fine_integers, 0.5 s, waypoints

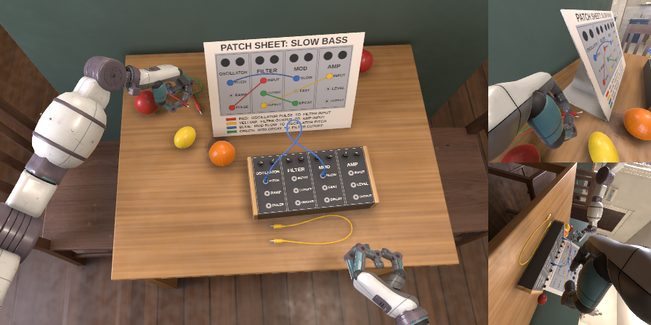R 805 -385 170, 93 17 -34, -18 98 0, 12, tips 24 36 134, 26 81 136, 9 54 92. L 997 242 73, -11 -48 -87, -98 22 0, 0, tips 25 -44 133, 27 -67 136, 9 -56 77. Base. Camera 535 -169 1154, 32 15 -94, 42 -91 0
80544,-38526,16958,-1679,19120,1195,1168,2374,3557,13355,2596,8106,13557,891,5423,9226,99654,24174,7310,16916,-21077,4511,0,2505,-4372,13331,2739,-6726,13586,873,-5634,7736,0,0,0

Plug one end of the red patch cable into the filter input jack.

80538,-38526,16949,-1675,19125,1188,1142,2386,3605,13377,2608,8073,13557,893,5462,9184,96320,22455,18171,16275,-24091,3361,0,2810,-6579,12045,3240,-4610,12106,870,-5630,7771,1,13,-2
